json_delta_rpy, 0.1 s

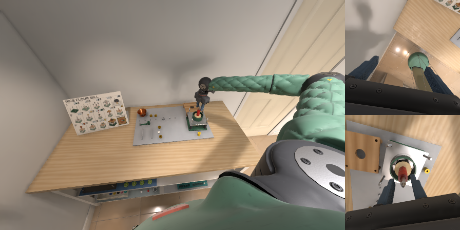R 656 -534 209, 0 0 -100, -99 -13 0, 37. L 589 555 633, 0 0 -100, 0 -100 0, 110. Base. Head -26 45. Camera 134 -36 811, 63 -31 -71, -44 -90 0

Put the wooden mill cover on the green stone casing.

{"right": {"position": {"x": 1.4, "y": -4.7, "z": 12.8}, "rotation": {"roll": 1.8, "pitch": 0.2, "yaw": -1.5}}, "left": {"position": {"x": -0.2, "y": 0.4, "z": -0.1}}}
